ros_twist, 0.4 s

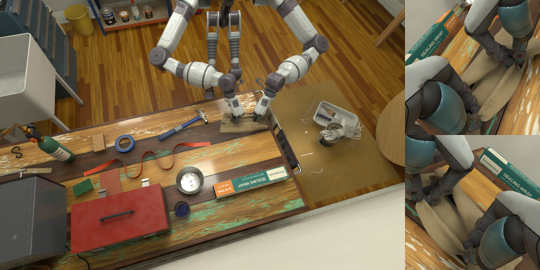R 757 -26 21, 1 -1 -100, 94 35 1, 0, tips 21 46 154, 30 64 155, 6 62 154. L 758 107 21, 1 0 -100, -87 48 -1, 0, tips 21 -44 154, 30 -64 155, 6 -61 154. Base. Camera 1440 -279 1192, -44 3 -90, 7 100 0

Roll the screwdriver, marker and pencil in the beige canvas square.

right_twist: {linear: {x: 0.001, y: 0.001, z: 0.001}, angular: {x: 0.00, y: 0.00, z: 0.00}}
right_gripper: {position: 0.000}
right_thumb: {thumb_x: 0.008, thumb_y: 0.056, thumb_z: -0.031}
right_index: {index_x: -0.002, index_y: -0.033, index_z: -0.018}
right_middle: {middle_x: 0.002, middle_y: -0.021, middle_z: -0.010}
left_twist: {linear: {x: 0.000, y: 0.000, z: 0.000}, angular: {x: 0.00, y: 0.00, z: 0.00}}
left_gripper: {position: 0.000}
left_thumb: {thumb_x: 0.005, thumb_y: -0.048, thumb_z: -0.016}
left_index: {index_x: -0.002, index_y: 0.034, index_z: -0.011}
left_middle: {middle_x: 0.000, middle_y: 0.018, middle_z: -0.006}
cmd_vel: {linear: {x: 0.000, y: 0.000}, angular: {z: 0.000}}
